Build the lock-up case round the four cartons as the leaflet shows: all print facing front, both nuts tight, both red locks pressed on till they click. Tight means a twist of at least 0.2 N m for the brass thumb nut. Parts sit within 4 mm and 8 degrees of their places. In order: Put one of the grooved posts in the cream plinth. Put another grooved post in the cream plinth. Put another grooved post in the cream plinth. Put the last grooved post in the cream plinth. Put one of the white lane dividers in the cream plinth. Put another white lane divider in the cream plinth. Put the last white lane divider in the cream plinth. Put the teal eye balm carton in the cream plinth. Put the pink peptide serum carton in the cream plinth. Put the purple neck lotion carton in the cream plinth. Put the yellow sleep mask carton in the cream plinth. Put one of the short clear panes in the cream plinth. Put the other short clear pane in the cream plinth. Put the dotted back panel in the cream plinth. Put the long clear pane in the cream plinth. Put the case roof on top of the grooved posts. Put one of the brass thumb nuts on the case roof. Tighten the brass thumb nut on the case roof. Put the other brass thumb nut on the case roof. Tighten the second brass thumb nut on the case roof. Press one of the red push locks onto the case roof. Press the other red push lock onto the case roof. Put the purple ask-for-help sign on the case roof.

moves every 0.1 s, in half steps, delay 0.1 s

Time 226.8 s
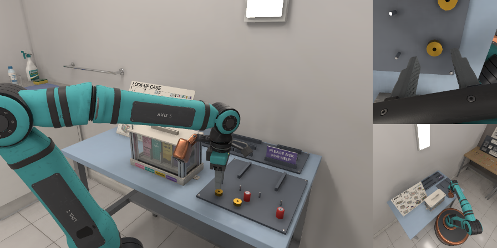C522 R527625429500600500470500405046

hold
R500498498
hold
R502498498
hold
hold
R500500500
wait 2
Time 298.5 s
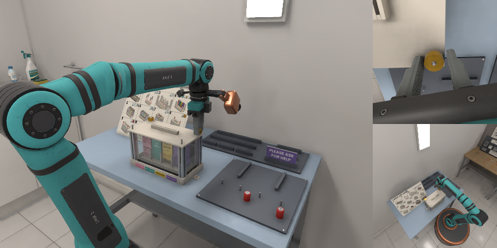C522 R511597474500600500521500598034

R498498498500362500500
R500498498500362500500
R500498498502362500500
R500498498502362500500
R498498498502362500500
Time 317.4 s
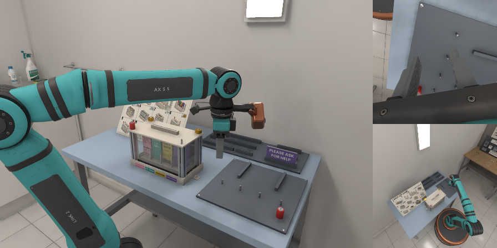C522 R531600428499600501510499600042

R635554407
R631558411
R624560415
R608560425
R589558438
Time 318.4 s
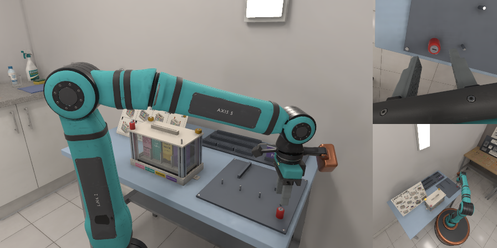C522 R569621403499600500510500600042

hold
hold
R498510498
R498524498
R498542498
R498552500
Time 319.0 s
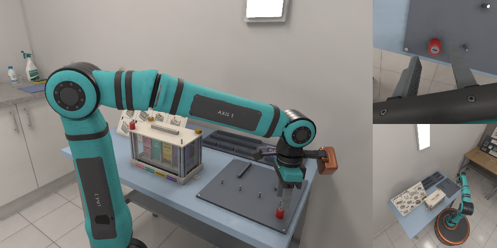C522 R570623402500600500509500600042

R498552500
R496546500
R498534498
R498524498
R498512500
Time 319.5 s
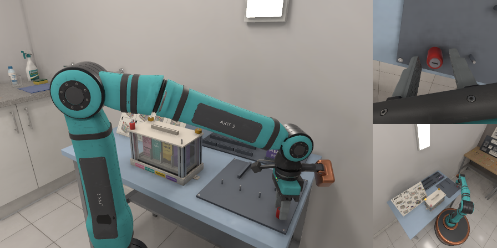C522 R570633402500600500509500600042

R498504500
hold
R498498500500500500460
R498498500500500500460
R498498500500500500461
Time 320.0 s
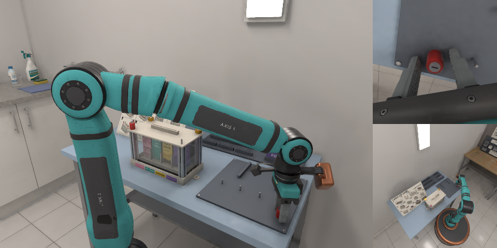C522 R570635402500600500509500600028

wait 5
R496498498
hold
hold
R496484500
R492470501
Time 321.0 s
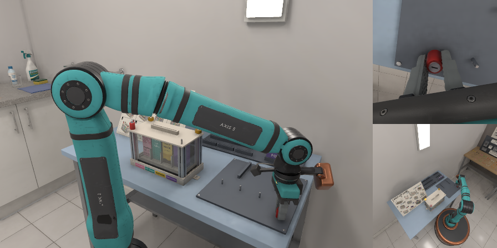C522 R570635402500600500509500600020

R477448512
R458434525
R431420543
R408412558
R389408568
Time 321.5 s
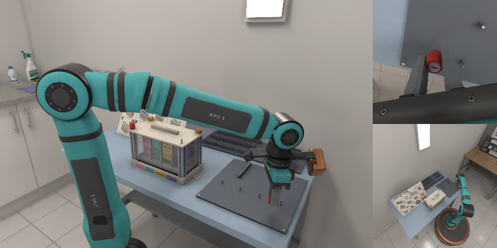C522 R562624407500600499510501600020

R381408574
R376412577
R374416579
R374420579
R372422579
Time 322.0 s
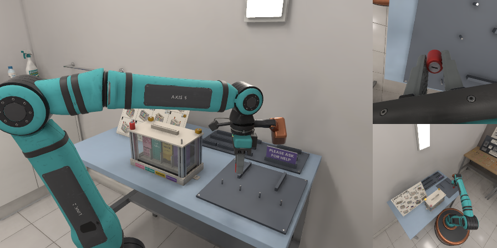C522 R538605423501600499509501600020

R374424579
R376426577
R380432576
R385438572
R395448567502498502500
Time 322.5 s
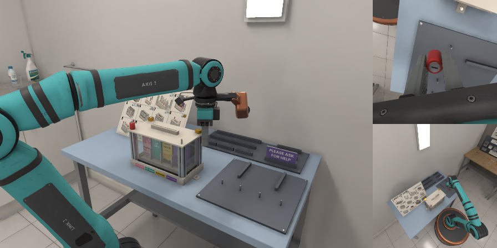C522 R512590440501600499509501600020

R408458558
R429474543
R450488531
R471498518
R487500509
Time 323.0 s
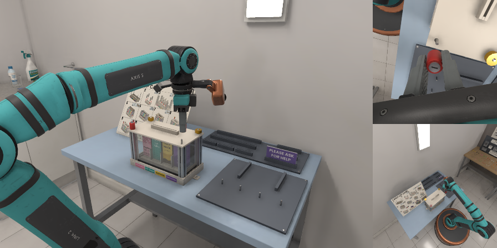C522 R496584450500600499508501600020

hold
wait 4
R502500500
hold
hold
hold
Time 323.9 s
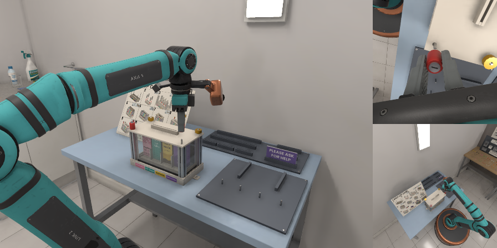C522 R495584451500600500509500600020

R500510500
R502524500
R502536500
R502538498
R500530498
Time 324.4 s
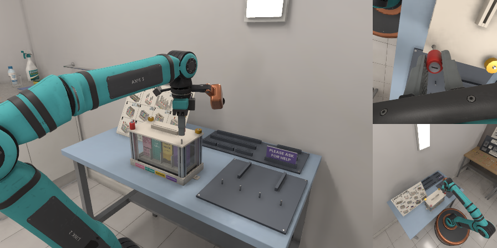C522 R496588451500600500509500600020

R500522498
R500516498
R500512500
R500508500
hold
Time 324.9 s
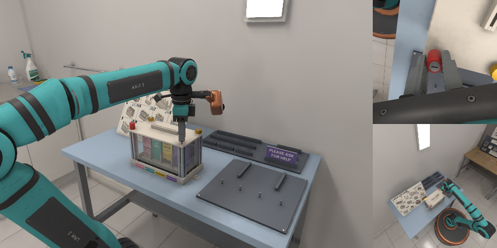C522 R496593451500600500509500600020

hold
hold
R500510498
R500518498
R500522498
R500518500
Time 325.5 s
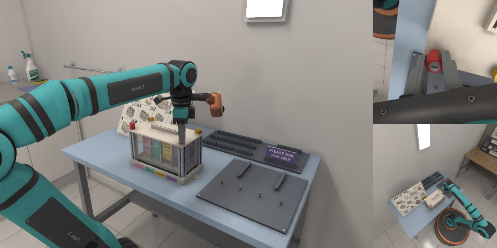C522 R496595451500600500509500600020

R502514500
R502518500
hold
hold
R502508500500500500500
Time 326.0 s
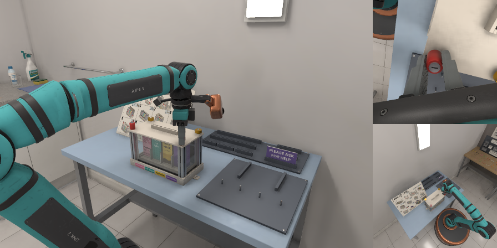C522 R496596451500600500509500600020

R502500500
R502496500
R502492500
hold
hold
hold
R502494500
R502498500500500500512
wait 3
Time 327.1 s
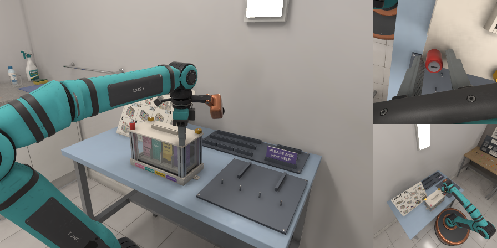C522 R496596451500600500509500600032

R500498498
R500484498
R500468498
R500456500
R504456500
R524468506500504500500
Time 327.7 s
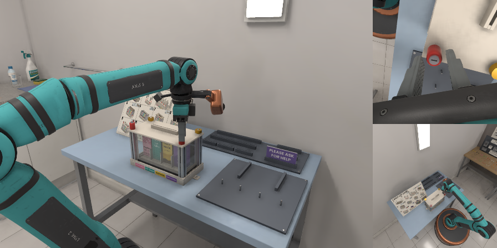C522 R496592451500600500509500600032

R549482513500508500500
R585498524500512500500
R614506532500516500500
R638512538500520500500
R650516541500522500494
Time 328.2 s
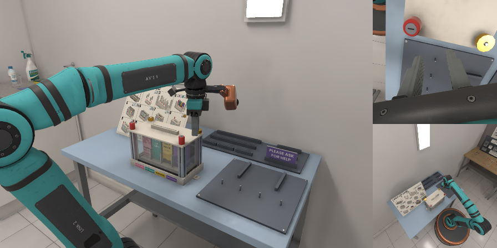C522 R510589455500600500516500599032

R653520543500524500500
R655522543500524498500
R655526543500522498500
R654526541500522498500
R654528541500522498500
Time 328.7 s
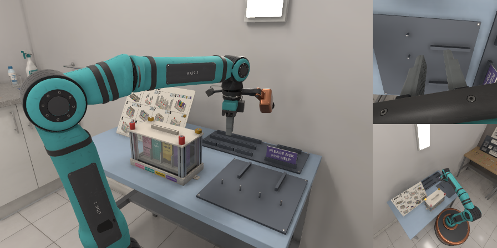C522 R546594465499600500534500594026

R653530543500524498500
R653532543500524498500
R651536543500522498500
R646538540500522498500
R634540537500520498500
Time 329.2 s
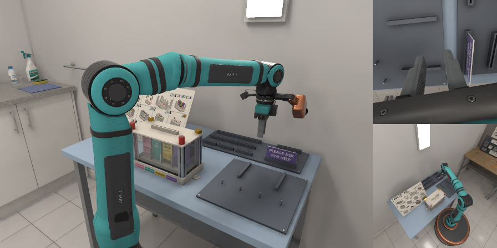C522 R575601473499600500547500588026

R612540532500518498500
R590538526500514498500
R561534516
R535528511
R516518505500502498500
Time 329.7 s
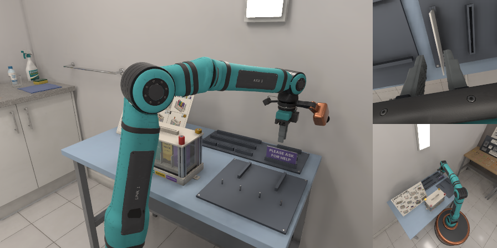C522 R596610479499600500557500582026

hold
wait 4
R496496500
R494496500
hold
R496496498
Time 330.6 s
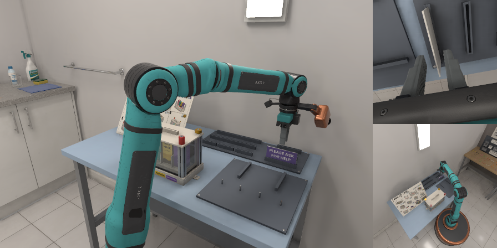C522 R597611479500600500557500582026

hold
hold
R498514498
R500532496
R500554496
R500566496500502500500
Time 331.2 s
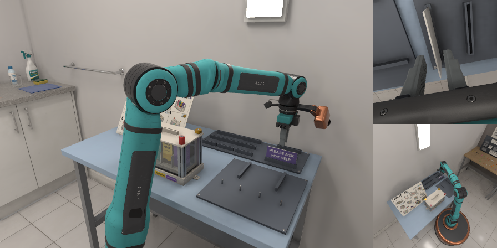C522 R597614479500600500557500582026

R498570498
R498566498
R498552498500500500500
R496536498
R498518498
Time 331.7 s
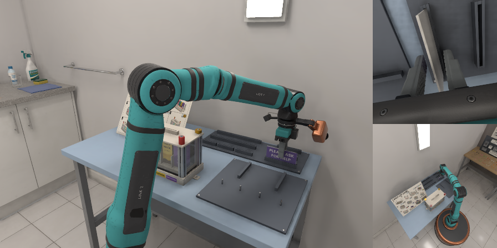C522 R597628478500600500558500582026

hold
hold
R496498500500500500474
hold
hold
